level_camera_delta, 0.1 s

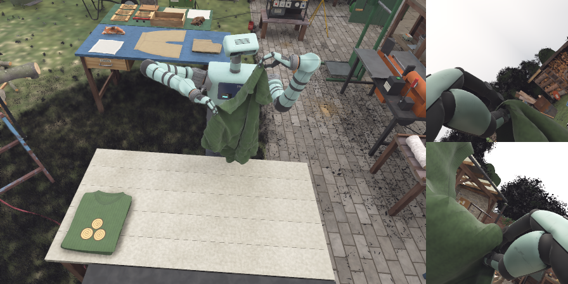R 44 826 966, 60 67 -44, 28 -69 -66, 0, tips 14 38 102, 19 45 105, 5 43 104. L 235 601 1017, -79 62 -1, 62 79 1, 0, tips 16 -39 102, 19 -50 106, 5 -48 104. Base. Camera 1372, 3 73 68, 100 -4 0

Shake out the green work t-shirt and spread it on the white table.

R491480499498514510500t504532478i497473484m499489494 L511504495500494498500t503469479i497527485m500511494 B500500500
